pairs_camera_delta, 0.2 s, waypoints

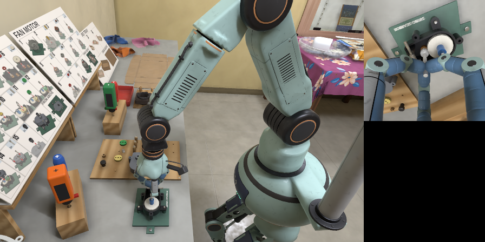R -91 208 703, -8 81 59, -73 35 -58, 1, tips 0 -7 132, 8 5 132, -8 4 132. Base. Camera 671, 8 -80 -60

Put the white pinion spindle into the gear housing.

position x=+0 y=+2 z=+2 rotation rx=+0.0 ry=+0.0 rz=+0.1 grip=-1 thumb thumb_x=+0 thumb_y=+4 thumb_z=-2 index index_x=-6 index_y=-3 index_z=-4 middle middle_x=+6 middle_y=-3 middle_z=-4
